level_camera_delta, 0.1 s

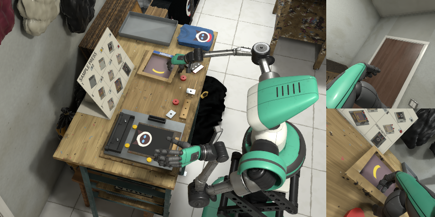R 127 1610 1572, -6 98 20, -94 -13 33, 36, tips 14 22 124, 24 73 125, 6 73 125, -10 40 66, -21 39 59. L 43 1183 766, -92 9 39, 38 44 81, 96, tips 15 12 123, 21 -106 124, 4 -106 125, -13 -107 122, -28 -104 102. Base. Camera 1640, 3 78 62, 100 -4 0

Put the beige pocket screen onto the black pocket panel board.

R500501501500500500494t501505500i500496500m500495500r500500500l500500499 L499500501 B500500500
